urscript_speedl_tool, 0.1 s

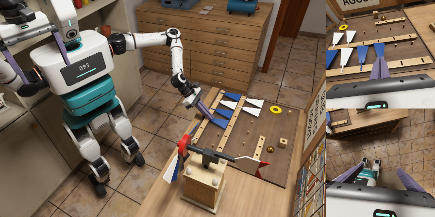R -408 372 597, 0 100 0, -75 0 -66, 128. L 184 844 797, 61 71 -35, -50 0 -87, 4. Base. Camera 888, -5 69 72, 100 8 0

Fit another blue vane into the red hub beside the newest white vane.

speedl(in_tool([0.000, 0.000, 0.000, 0.00, 0.00, 0.00]), a=5) # right
rq_move(0) # right
speedl(in_tool([0.015, -0.001, -0.014, 0.00, 0.00, 0.00]), a=5) # left
rq_move(254) # left
set_base([0.000, 0.000, 0.00])
